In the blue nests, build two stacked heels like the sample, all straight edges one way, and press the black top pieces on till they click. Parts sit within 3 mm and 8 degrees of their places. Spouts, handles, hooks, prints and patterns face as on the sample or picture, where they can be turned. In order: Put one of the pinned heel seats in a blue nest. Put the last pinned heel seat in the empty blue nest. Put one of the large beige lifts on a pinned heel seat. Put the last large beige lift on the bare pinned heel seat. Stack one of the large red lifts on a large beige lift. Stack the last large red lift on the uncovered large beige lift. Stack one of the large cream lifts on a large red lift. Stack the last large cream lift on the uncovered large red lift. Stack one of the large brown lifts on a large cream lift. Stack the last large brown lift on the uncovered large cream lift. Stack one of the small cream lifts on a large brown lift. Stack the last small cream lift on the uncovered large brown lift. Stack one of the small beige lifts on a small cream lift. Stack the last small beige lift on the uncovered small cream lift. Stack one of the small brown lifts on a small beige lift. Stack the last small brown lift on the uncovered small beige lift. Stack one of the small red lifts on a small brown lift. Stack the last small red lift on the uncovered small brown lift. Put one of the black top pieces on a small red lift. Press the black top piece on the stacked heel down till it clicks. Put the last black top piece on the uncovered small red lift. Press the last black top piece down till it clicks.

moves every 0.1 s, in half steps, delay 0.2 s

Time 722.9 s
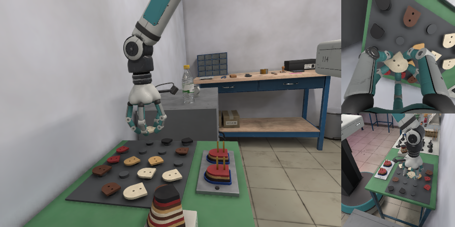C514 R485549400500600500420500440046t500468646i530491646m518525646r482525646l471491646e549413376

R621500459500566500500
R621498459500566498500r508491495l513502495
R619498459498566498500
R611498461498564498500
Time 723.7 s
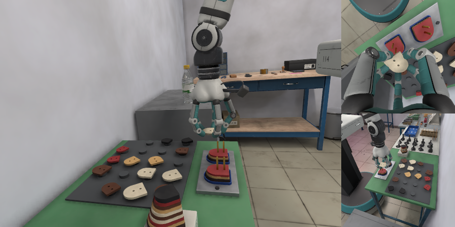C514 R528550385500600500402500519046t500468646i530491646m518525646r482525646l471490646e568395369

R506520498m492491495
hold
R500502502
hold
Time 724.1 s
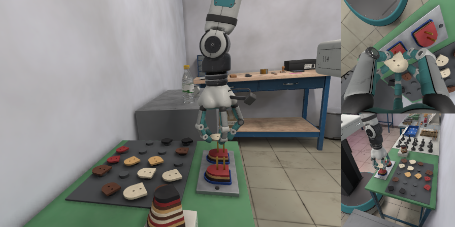C514 R529554385500600500402500522046t500468646i530491646m518525646r482525646l471490646e565397370

hold
R502504500
R500510500
R500510502
R502508502
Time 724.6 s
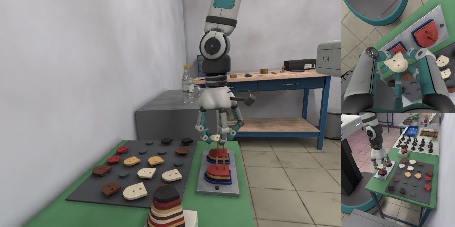C514 R529556384500600500402500522046t500468646i530491646m518525646r482525646l471490646e564398371

R502510500
R502514500
R502518500
R502520502t500509496i488502495m492492496
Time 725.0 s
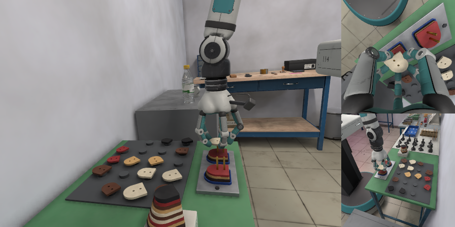C514 R529559385500600500402500522046t500468646i530491646m518525646r482525646l471490646e562400372

R502522500
R500520500t500507498i491502497m494494497r506494497l509502497
R502516500t500502499i497501499m498498499r502498499l503501499
R502510502t500499500i501500500m501500500r500501500l499500500
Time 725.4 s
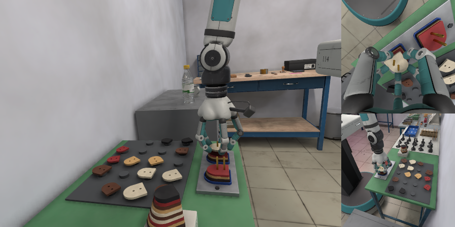C514 R529563385500600500402500522046t500468646i530491646m518525646r482525646l471490646e558403373

R502504502
Rt500499500i501500500m500501500r500501500
R502500500t500499500m500501500r499500500l499499500
Rt500497500i503499500m501503500r498502500l497499500
Rm502503500
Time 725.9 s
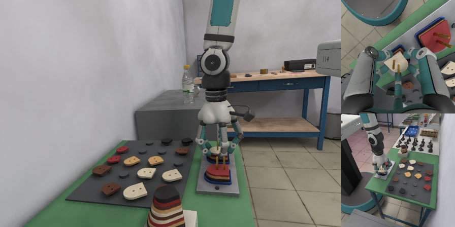C514 R529565385500600500402500522050t500466646i532490646m519526646r481526646l469490647e557405374

Rt500499500
R502494500t500499500r499502500l498499500
R502478500i501499500r499502500
R502456500m501501500
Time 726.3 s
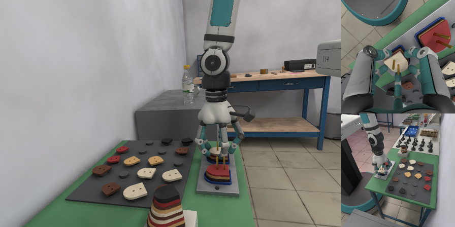C514 R529565385500600500402500522055t500464646i534489646m521529646r479528646l466489647e557404374

R500426500500498500500l499500500
R494408496500496500500l501500500
R474426483500490500500t500501500m500499500l501500500
R449458467500480500500
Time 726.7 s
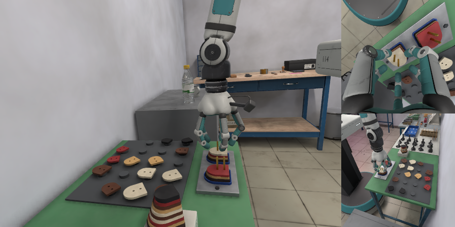C514 R529553385500600500402500521058t500463646i535489646m522530646r478530646l465489647e568395369

R417482450500470498500
R397494438498464500500
R390504433498460500500
R390512431500458500500
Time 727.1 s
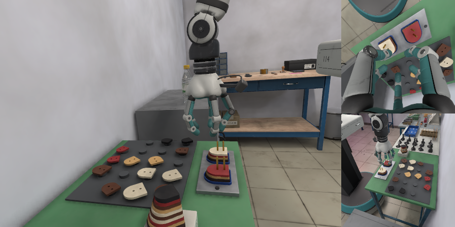C514 R515545376500600501400500504057t500464646i535488646m522529646r478530646l466489647e565396362

R388530431500458500500l499500500
R390550433498460502500
R394564434498462502500
R405564440498464502500
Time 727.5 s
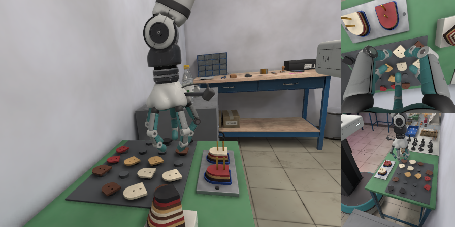C514 R488551360501600501405501470057t500464646i535488646m522529646r478530646l465489647e550408355

R433548460498474502500
R463526479500486502500
R488510494500494502500
hold
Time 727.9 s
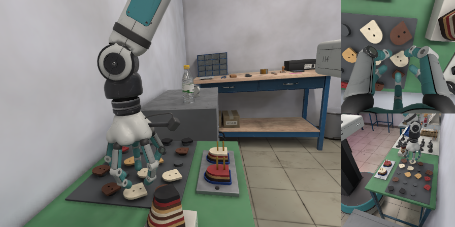C514 R473562350501600500412501453057t500464646i535488646m522529646r478530646l465489647e539422351

hold
hold
hold
R502514500
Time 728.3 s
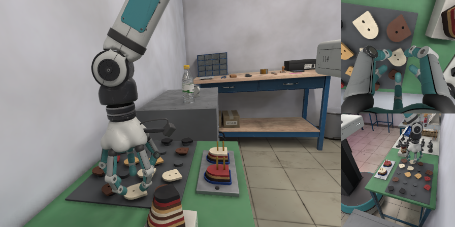C514 R472563350501600500413501451057t500464646i535488646m522529646r478530646l465489647e539422351

R502530500
R502534500
R502526502t500501500i499501500m499500500r501499500l502501500
R502514502t500504500i496502500m497497500r502497500l505502500
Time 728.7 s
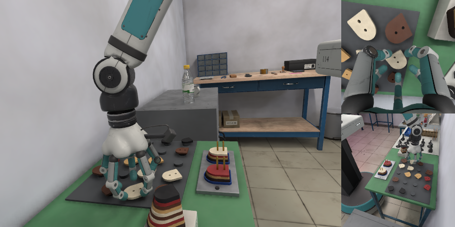C514 R472568350501600500413501451057t500464646i535488646m522529646r478530646l465489647e536426350

hold
Rt500504500i496501500m498497500r502496500l505502500
Rt500504500i496501500m498497500r502496500l505501500
Rt500499500i500499500m498496500r500501500l501500499
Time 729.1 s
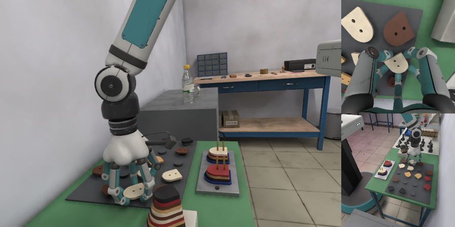C514 R472570350501600500413501451050t500468647i531490647m519527646r480527647l469490647e536427350

Rt500502499i496501499m498497499r502497499l505501498
Rt500506498i491503497m495494497r505493497l509503496
Rt500510496i487505494m492491494r508489494l514505494
R502496502i488504495m493491495r507490495
R502480502i488503495
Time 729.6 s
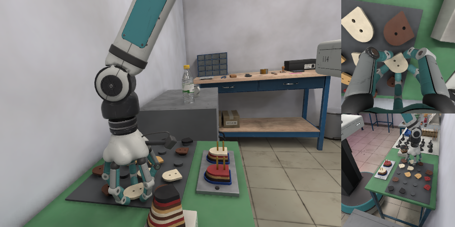C514 R472570350500600500413501451047t500469646i530491646m518525646r481526646l470491646e536427350

R504460502i489502496l513503495
R510432502500502500500
R522414505500508500500
R554426513500518500500
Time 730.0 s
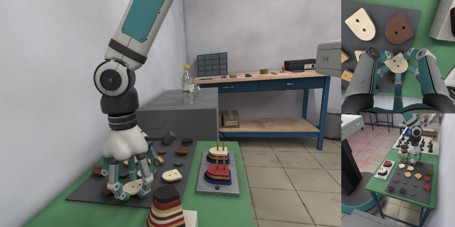C514 R473562350500600500412501452046t500469646i530491646m518525646r481526646l471491646e539421351

R586454520500530500500
R609478525500538500500
R619492527500542500500
R625498529498544500500
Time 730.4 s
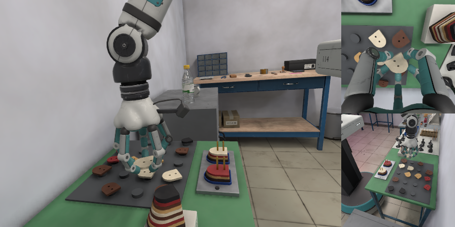C514 R489551353500600500405500470046t500469646i530491646m518525646r481526646l471491646e551407352

R623498527498544498500i488501496m492492496
R615498525500540498500
R599500522502534498500
R566504516500524500500
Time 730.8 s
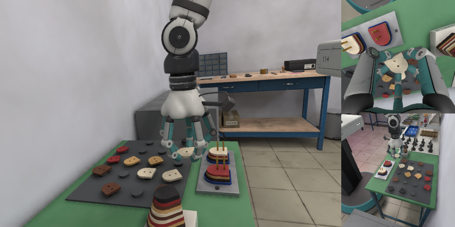C514 R512551358500600500400500498046t500469646i530491646m518525646r481526646l471491646e561398355

R534510509500512500500
R514514506
R506516502
R502510500
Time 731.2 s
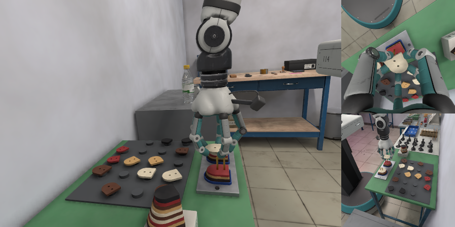C514 R524552361500600500401500513046t500469646i530491646m518525646r481526646l471491646e563396357

hold
hold
hold
R500504502500502500500
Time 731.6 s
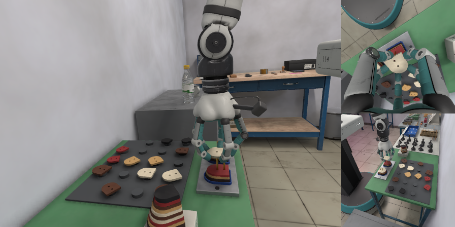C514 R524554361500600500401500513046t500469646i530491646m518525646r481526646l471491646e562397357

R500510502
R500512502
R502508500
R502510500
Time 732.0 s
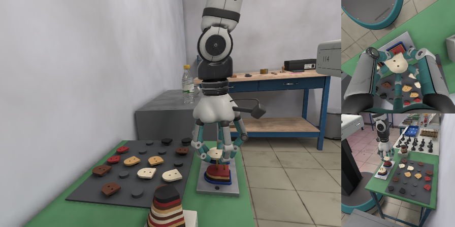C514 R524557361500600500401500514046t500469646i530491646m518525646r481526646l471491646e560399357

R502512502
R502516502
R502520502
R502522500t500509496i488501495m492493496r506490496l514502495
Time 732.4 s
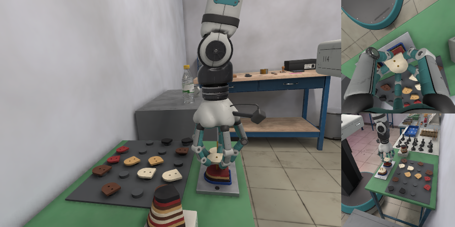C514 R524559361500600500401500514046t500469646i530491646m518525646r481526646l471491646e558401357

R502520502t500507497i491501496m494495497r504492497l511502496
R502516502t500502499i497500499m498498499r502497499l504501499
R502510502t500499500i501500500m501500500r500501500l500501500
R502504500m501500500l499500500
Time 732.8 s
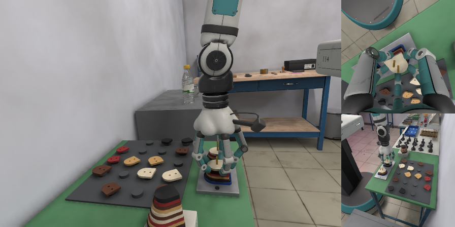C514 R524564361500600500401500514048t500468646i530491646m518525646r481526646l470490647e554404358

Rt500499500m501501500r500501500
Ri501500500r500501500l499500500
Rt500497500i503499500m502503500r498502500l497499500
Rr498503500
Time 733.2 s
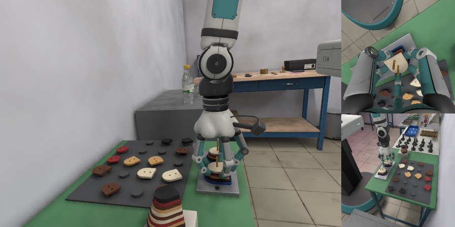C514 R524565361500600500401500513051t500467646i531490646m519526646r480527646l469490647e553404358

Ri503499500r499502500l497499500
R500496502t500499500i502499500
R500478502t500499500m501501500
R502454502
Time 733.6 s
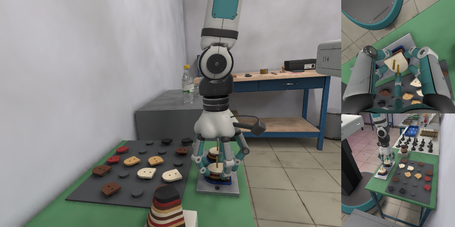C514 R524564361500600500401500513056t500464646i535489646m521529646r479530646l465489647e554404358

R502426502r499500500
R494412502t500498500i502499500m501502500r498502500l498499499
R466432509500504500500t500495500i504498500m502504500r497504500l496498499
R434466516500508500500l496498500
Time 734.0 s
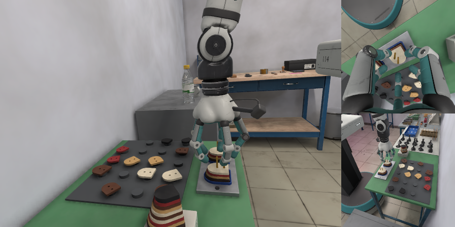C514 R523549361500600500401500514060t500462646i536489646m522530646r478531646l464489646e565395356

R400490522498512498500
R379498525498516500500
R371500527500518500500
R371498529502516500500
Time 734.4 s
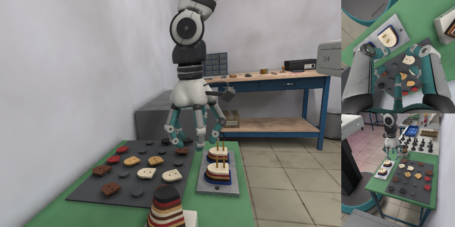C514 R504546365500600500402500522066t500458646i539487646m524533646r476533646l461487647e560399358

R371498529500516502500
R371504529500516502500
R373522529500516502500
R375540527500516502500
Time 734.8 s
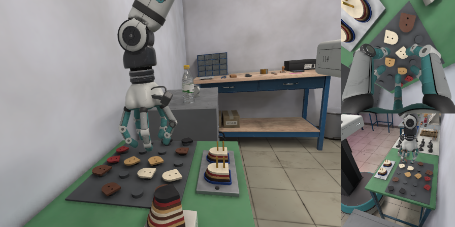C514 R472547372501600500406501535067t500458646i539487646m524533646r476534646l461487647e546412361

R387550525500514502500
R398554522500512502500
R418548518500510504500
R444534511500508504500
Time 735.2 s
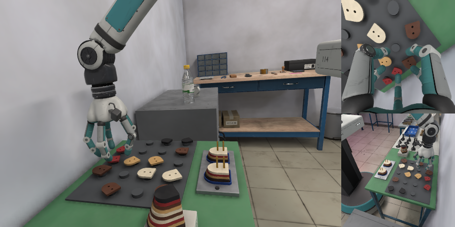C514 R448559377502600500410502544067t500458646i539487646m524533646r476534646l461487647e533436364

R470516507
R490506504
hold
hold
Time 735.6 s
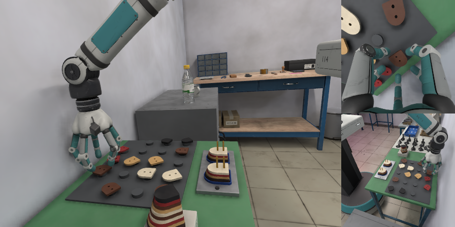C514 R443562378500600500412500547067t500458646i539487646m524533646r476534646l461487647e529447365

hold
hold
R502514500500502500500
R502530500
R502534500
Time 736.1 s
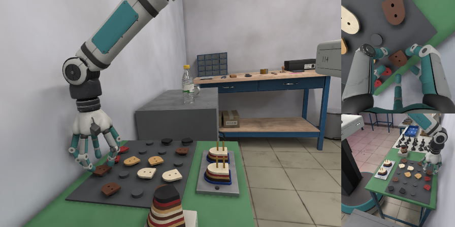C514 R443563378500600500412500547067t500458646i539487646m524533646r476534646l461487647e529448365

R500524500t500501500i499500500m500499500r501499500l502501500
R502514500t500505500i496502500m498497500r503496500l505502500
Rt500508500i492503500m496494500r505493500l508503500
R502500502t500510500i490503500m494492500r506492500l510503500
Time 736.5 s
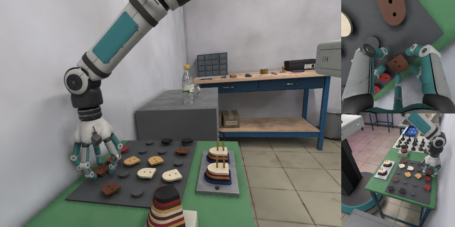C514 R442569378500600500412500548066t500459646i539487646m524533646r476533646l462488647e528452365

Rt500510500i490503500m494491500r506492500l505502500
Rt500504500i495501500m498497500r503496500l505502500
Rt500499500i499500500r501499500l502501500
Rt500503498i495502497m497496497r504495497l507502497
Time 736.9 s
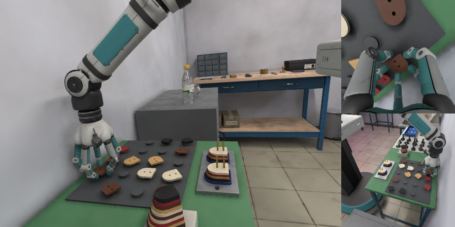C514 R442570378500600500412500548046t500470647i529490647m519525647r481525647l470490647e528452365

Rt500508497i490504495m494492496r506491495l511503495
Rt500510496i487505494m492490495r508489494l513504494
Ri487504495r507490495
Rt500508497
Ri488503495l512503495
R502494500
R502478500
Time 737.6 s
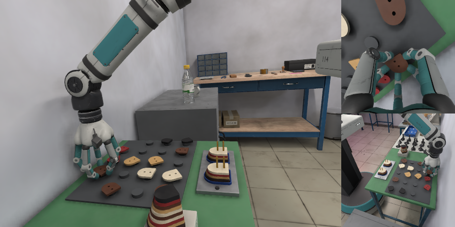C514 R442570378500600500412500548044t500470646i529491646m518524646r482524646l472491646e528452365

R506458502
R520426504500498500500
R542408505500496500500
R572420506500494500500
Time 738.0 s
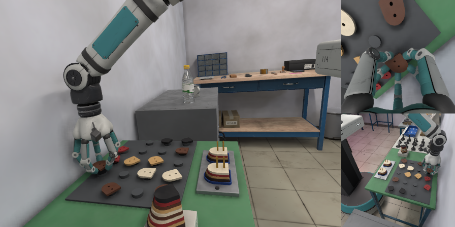C514 R444562378500600500412500547044t500470646i529491646m518524646r482524646l472491646e530444365

R600448510500492500500
R618474511500490500500
R626488511500488498500i488502495r508491495
R630498511500488498500
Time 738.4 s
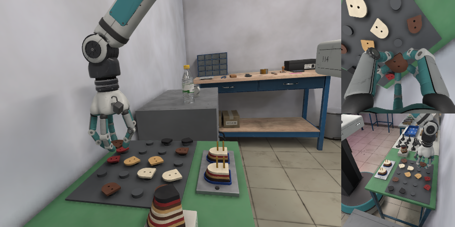C514 R466549380499600500409499541044t500470646i529491646m518524646r482524646l472491646e541421365

R630500511500488498500
R630500511500490498500
R630498511500490498500
R630498511500488498500
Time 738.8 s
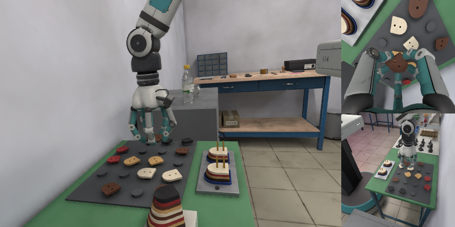C514 R494549382499600500406499533044t500470646i528491646m518524646r482524646l472491646e553407366

R630498511500488498500
R624498511500490498500l512502495
R612500509500490500500
R582508506500492500500
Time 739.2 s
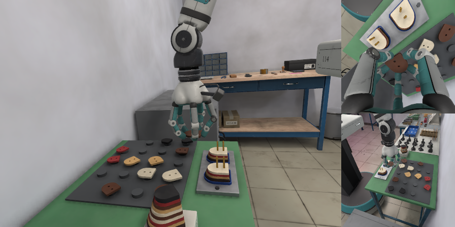C514 R521549384500600500403500525044t500470646i528491646m518524646r482524646l472491646e565397368

R546518505500496498500
R518524504
R506522500
R502514500
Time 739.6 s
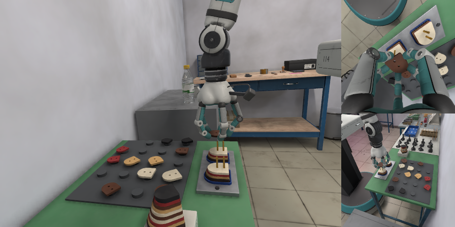C514 R529553385500600500402500522044t500470646i528491646m518524646r482524646l472491646e567396370

hold
hold
hold
R502502500
R502508500
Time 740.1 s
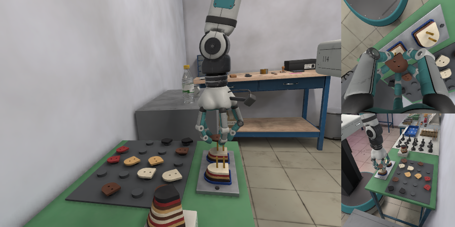C514 R530555385500600500403500522044t500470646i528491646m518524646r482524646l472491646e565397371

R502510500500502500500
R502508500
R502508500
R502510500t500509496i487502495m493492496r507492496l512501495
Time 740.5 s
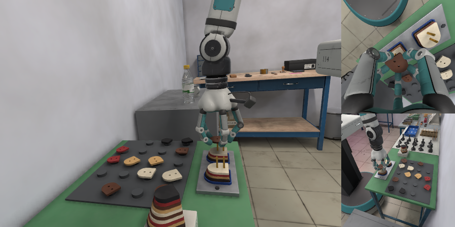C514 R530556384500600500403500523044t500470646i528491646m518524646r482524646l472491646e563399371

R502514502
R502516502
R502518500
R502518500t500507497i490501496m495494497r506494497l509501496
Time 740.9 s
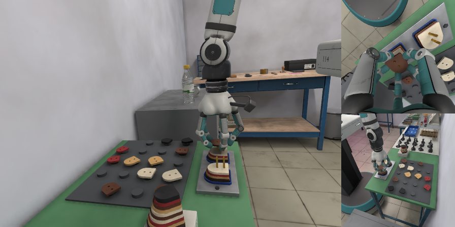C514 R530560385500600500403500523044t500470646i528491646m518524646r482524646l472491646e561401372

R500514502t500502499i497500499m498498499r502498499l503500499
R502508502t500499500i501500500m500501500r500501500l499500500
R502504500
Rt500499500m500501500r500501500
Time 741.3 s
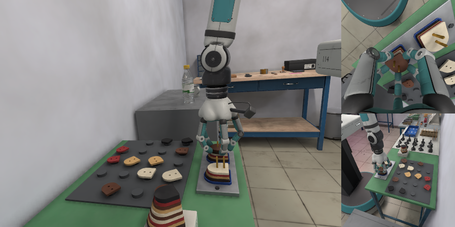C514 R530563385500600500403500523046t500469646i530490646m518525646r482525646l471490646e558403373

R502498500i501500500m501501500r499501500l499499500
Rt500497500i503499500m502502500r498502500l497499500
Rm502502500r498502500
Rm501501500l497499500
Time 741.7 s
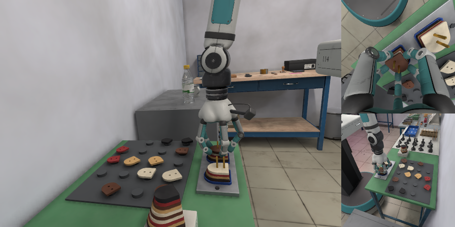C514 R530563384500600500403500523049t500468646i531490646m519526646r481526646l470490646e558403373

R502496500t500499500i502499500m501501500r499502500
R502478500t500499500
R502456500m501501500l499500500
R500432500
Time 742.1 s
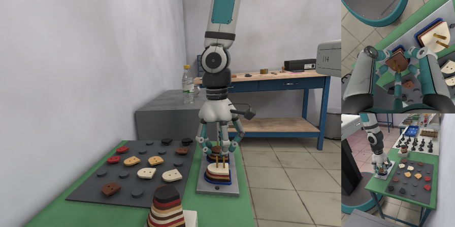C514 R530563384500600500403500523054t500465646i533489646m521528646r479528646l467489646e560402373

R494422496500498500500t500501500i499500500m499500500r501499500l501500500
R475446477500490500500i497501499m498498499r502498499l503501499
R451478453498482500500t500505499i492503498m495494498r504494498l508503498
R426496432498474500500t500501500i499500500m500500501r500500501l501500500
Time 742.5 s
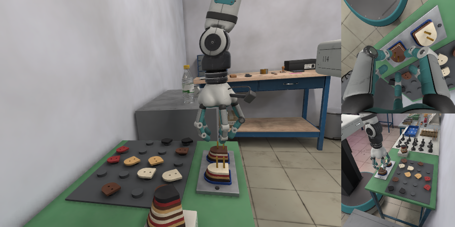C514 R529549384500600501402500522054t500465646i534489646m521528646r479528646l467489646e569394367

R410502418500470500500t500502500i497501500m499498500r502498500l503501500
R404518410500468500500t500498501i503499501m502502501r498502501l497499501
R404536408498466500500
R408552414498468500500m501502501
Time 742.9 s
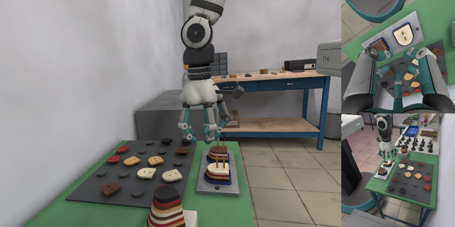C514 R512548368500600501400500502048t500468646i530490646m519526646r481526646l470490646e560399359

R416560422498470502500
R443548445498478502500
R467528471500488502500
R488510490
